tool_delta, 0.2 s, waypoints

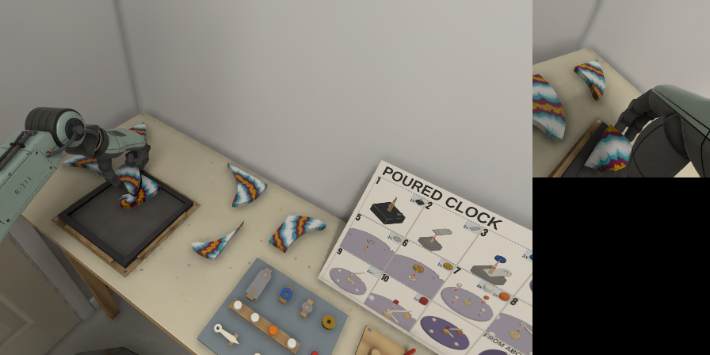R -285 613 562, 1 100 1, 44 -1 90, 54, tips 19 19 149, 31 93 150, 8 91 150, -14 52 68. Base. Camera 666, 8 73 68, 99 -12 0

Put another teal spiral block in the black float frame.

R500500500500500500485t501509499i500494499m500497500r500500500
